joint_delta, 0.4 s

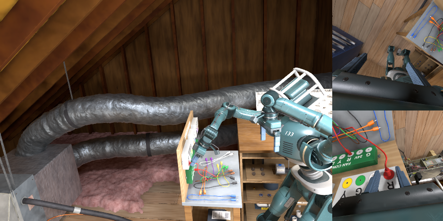R joints 111 12 -108 73 82 -78 -98, 622 -70 235, 50 -18 -85, 35 94 1, 43. L joints 160 47 -118 98 -42 111 -132, 331 250 448, 0 0 -100, 0 -100 0, 110. Torso joints 376. Base. Camera 886 1316 1038, -10 -94 -32, -98 14 -11

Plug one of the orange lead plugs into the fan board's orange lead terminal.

R509472532460570413560505 B500500500
